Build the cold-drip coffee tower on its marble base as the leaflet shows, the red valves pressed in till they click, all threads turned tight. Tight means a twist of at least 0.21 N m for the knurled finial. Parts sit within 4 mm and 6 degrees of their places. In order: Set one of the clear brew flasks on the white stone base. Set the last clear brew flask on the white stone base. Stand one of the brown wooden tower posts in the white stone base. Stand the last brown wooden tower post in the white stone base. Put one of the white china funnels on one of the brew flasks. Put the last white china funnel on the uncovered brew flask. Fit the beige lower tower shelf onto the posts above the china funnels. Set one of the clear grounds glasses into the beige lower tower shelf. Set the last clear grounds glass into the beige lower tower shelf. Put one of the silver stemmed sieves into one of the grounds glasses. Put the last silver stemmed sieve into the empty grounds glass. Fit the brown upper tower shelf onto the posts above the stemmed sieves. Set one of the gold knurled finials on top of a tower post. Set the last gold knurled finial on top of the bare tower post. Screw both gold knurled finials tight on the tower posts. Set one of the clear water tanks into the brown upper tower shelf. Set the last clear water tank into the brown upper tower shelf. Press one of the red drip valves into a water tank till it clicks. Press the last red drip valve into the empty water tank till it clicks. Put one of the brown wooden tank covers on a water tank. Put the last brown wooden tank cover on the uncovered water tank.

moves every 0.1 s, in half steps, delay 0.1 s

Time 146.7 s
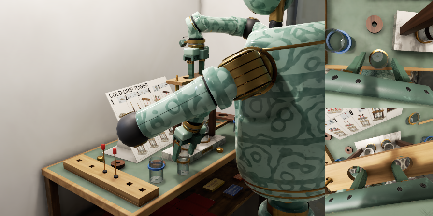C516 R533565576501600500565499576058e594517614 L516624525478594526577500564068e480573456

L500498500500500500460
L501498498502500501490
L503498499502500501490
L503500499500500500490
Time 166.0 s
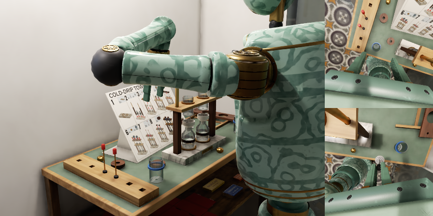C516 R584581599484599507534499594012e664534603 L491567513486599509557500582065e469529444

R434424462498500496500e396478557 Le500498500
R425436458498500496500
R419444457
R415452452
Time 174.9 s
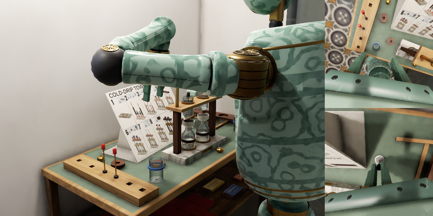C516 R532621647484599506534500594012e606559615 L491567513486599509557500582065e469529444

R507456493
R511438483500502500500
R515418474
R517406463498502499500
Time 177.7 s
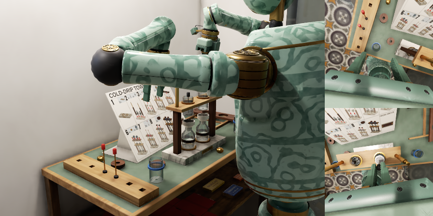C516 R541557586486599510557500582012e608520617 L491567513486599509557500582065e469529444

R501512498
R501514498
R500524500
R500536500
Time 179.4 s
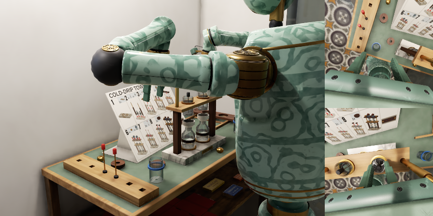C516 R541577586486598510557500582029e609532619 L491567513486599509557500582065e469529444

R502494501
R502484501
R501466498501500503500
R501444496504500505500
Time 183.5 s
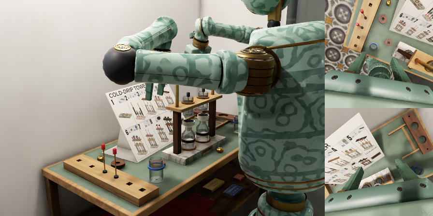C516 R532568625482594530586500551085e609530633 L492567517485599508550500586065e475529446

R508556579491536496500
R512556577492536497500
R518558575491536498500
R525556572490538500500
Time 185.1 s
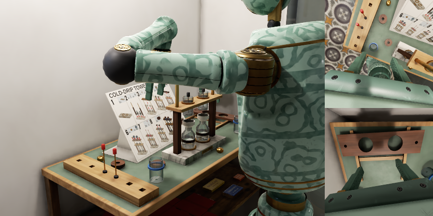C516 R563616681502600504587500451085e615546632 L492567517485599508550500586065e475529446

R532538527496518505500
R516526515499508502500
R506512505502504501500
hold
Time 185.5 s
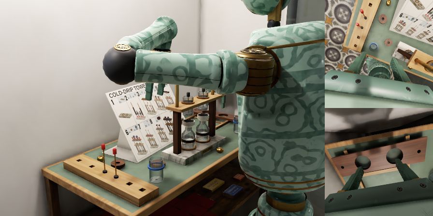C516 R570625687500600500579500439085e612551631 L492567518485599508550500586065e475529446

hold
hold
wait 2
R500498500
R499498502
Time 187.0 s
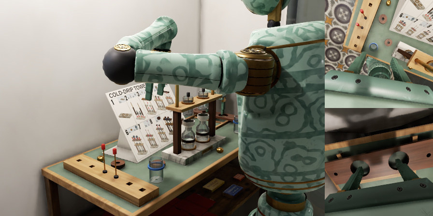C516 R569635687500600499579499439085e607555630 L492567518485599508550500586065e475529446

R501522498
R500512500
hold
hold
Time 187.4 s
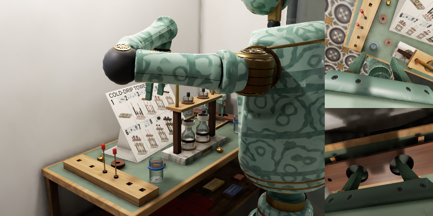C516 R569639687500600500579500439085e604559629 L492567517485599508550500586065e475529446

hold
R501498498500500500460
R501498498500500500460
R500500500500500500460
R500500500500500500460
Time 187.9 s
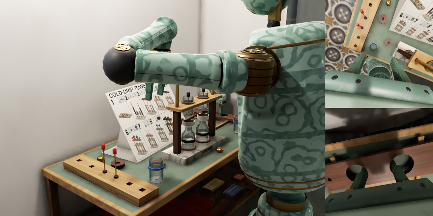C516 R569639687500600500579500439051e604559629 L492567517485599508550500586065e475529446

R500500500500500500490
R500500500500500500490
R501500498500500500490
hold
hold
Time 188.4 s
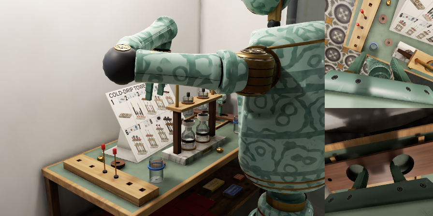C516 R569639687500600500579500439051e604559629 L492567517485599508550500586065e475529446

hold
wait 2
R500488500
R501476498500498500500
R498460486500496500500
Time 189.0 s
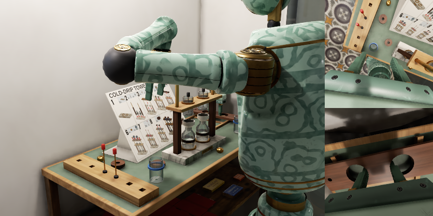C516 R569637687500600500579500439051e606557629 L492567518485599508550500586065e475529446

R496448469500490500500
R488432450500482500500
R477422437499472502500
R467416432497466500500e542456504
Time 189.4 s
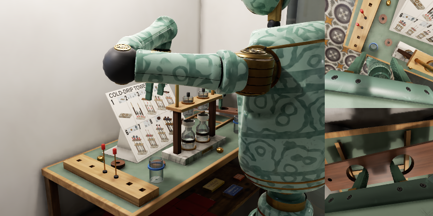C516 R568626680500600501585500447051e616552631 L492567518485599508550500586065e475529446

R462416431497464500500
R461416432498464499500
R461416432498462499500
R458416430497462500500
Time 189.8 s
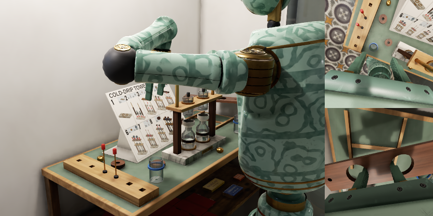C516 R560609666500600501596500471051e624544632 L492567518485599508550500586065e475529446

R458416430497462500500
R458418430500462500500
R458420427500460500500
R458422423498462499500
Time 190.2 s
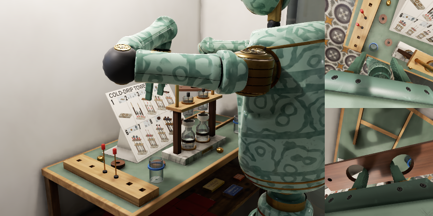C516 R552592651500600501600500499051e622539632 L492567518485599508550500586065e475529447

R460424421498462499500
R461426420500464500500
R460428417497464500500
R463430414497464500500
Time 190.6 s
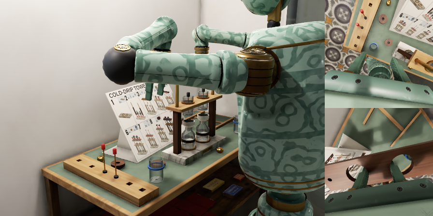C516 R543577635500600501597500525051e616535633 L492567518485599508550500586065e475529447

R463434411498464499500
R464438409500466500500
R465440405500468500500
R467446404499468502500
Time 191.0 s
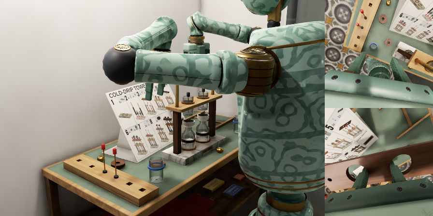C516 R536564617500600501587500549051e606527632 L492567517485599508550500586065e475529447

R469450406497470500500
R471456407498472499500
R471462407500472500500
R473474411500474500500
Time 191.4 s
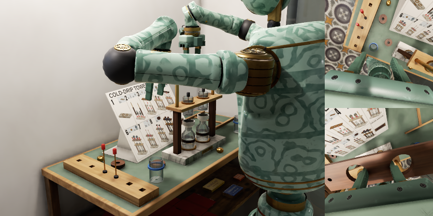C516 R528553594500600501573499568051e590517627 L492567518485599508550500586065e475529447

R476488423499478502500
R483502447499486502500
R492512471e478512496
R497510488
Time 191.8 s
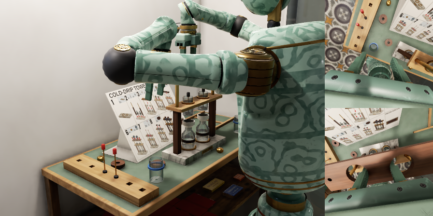C516 R525552583500600501565499576051e583515623 L492567517485599508550500586065e475529447

hold
hold
R503498500500498500500
hold
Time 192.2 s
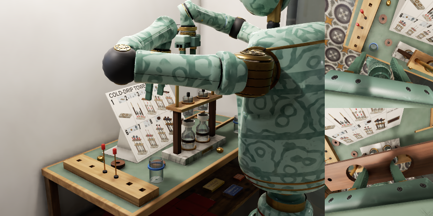C516 R524553582500600500565500576051e582516623 L492567517485599508550500586065e475529447

hold
hold
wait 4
R510500493
R518500486
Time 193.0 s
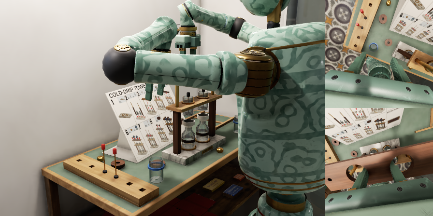C516 R525554582500600500565500576051e582516623 L492567517485599508550500586065e475529447

R528500476
R535500471
R531500476
R521500483
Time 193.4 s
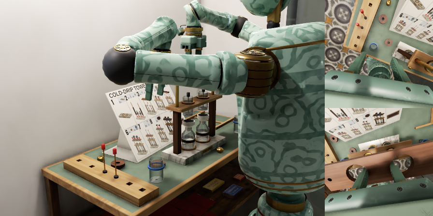C516 R531554577499600501565500576051e584515624 L492567517485599508550500586065e475529447

R512506491
R506510495
R502512497
R501512498500502500500
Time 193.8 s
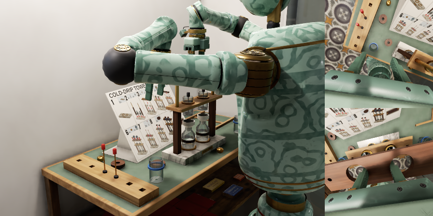C516 R533556576500600500565500576051e585515624 L492567517485599508550500586065e475529447

R501512498
R503512500e498516503 Le502500501
R500510500
R500508500
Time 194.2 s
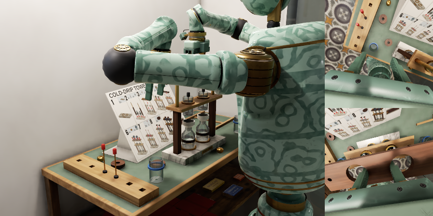C516 R533559576500600500565500576051e584518625 L492567517485599508550500586065e475529447

hold
hold
hold
R503504500
R503510500
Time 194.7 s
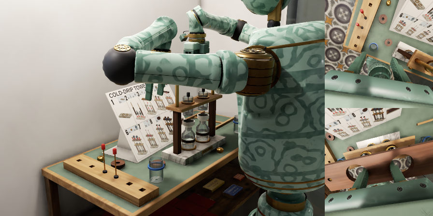C516 R533560575500600500565500576051e584519625 L492567517485599508550500586065e475529447

R500512500
R500510500
R501508498
R501506498
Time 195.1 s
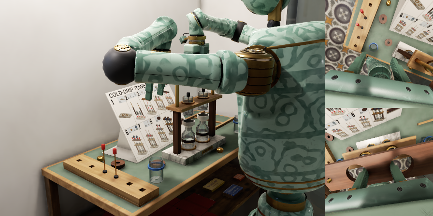C516 R533562576500600500565500576051e584520625 L492567517485599508550500586065e475529447

hold
hold
hold
R500504500500500500523
hold
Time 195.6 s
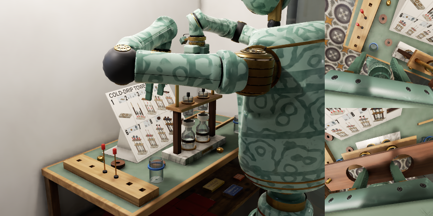C516 R533563576500600501565500576051e584521625 L492567517485599508550500586065e475529447

hold
hold
R503492500
R503482500
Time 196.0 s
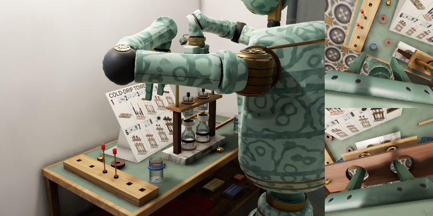C516 R533563576500600501565500576074e584521625 L492567517485599508550500586065e475529447

R501462498
R499440494502498501500
R496432489505492506500
R490442480509484512500
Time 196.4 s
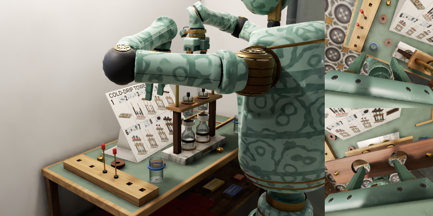C516 R532552575498600502563500577074e584513623 L492567517485599508550500586065e475529447

R485460476511482516500e479484484
R484480478511482516500e479498489
R486498482509486512500
R491510488504490508500
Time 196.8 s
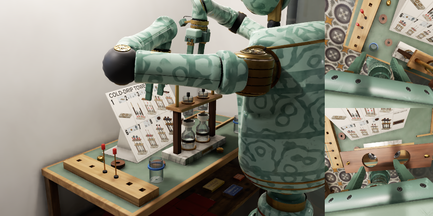C516 R529547571488599508554500584074e581510621 L492567517485599508550500586065e475529447

R495512494502494504500
hold
hold
hold
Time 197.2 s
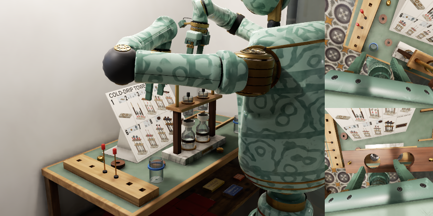C516 R528549569485598509551500586074e579512620 L492567517485599508550500586065e475529447

B500500499
B497505489
B492514472
B487522456
B486525450
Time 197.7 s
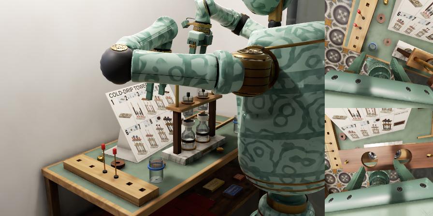C516 R532549569486599510556500583074e584512618 L493567519486599509555500584065e473529448

B487523453
B490517466
B495508484
hold
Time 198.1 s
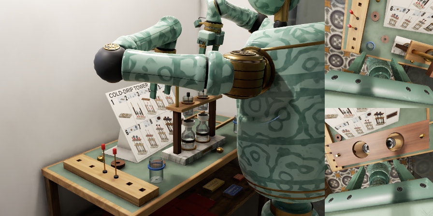C516 R542549566487598511565500576074e600512609 L497567521487599511564500577065e468529454

hold
hold
hold
R508498506500500500480 L490500502500502500474
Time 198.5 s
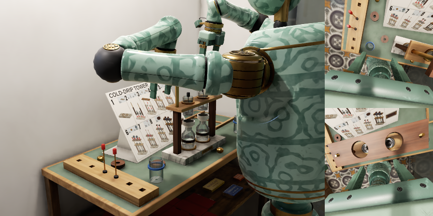C516 R542549567487598511565500576074e601512608 L497567522487599511564500576065e468529455

R519504515 L477502506500504500500
R533524515498500499500 L459516514502510501500
R541550508496500495500 L444534520501514503500
R540576492495500493500 L432550526503518504500
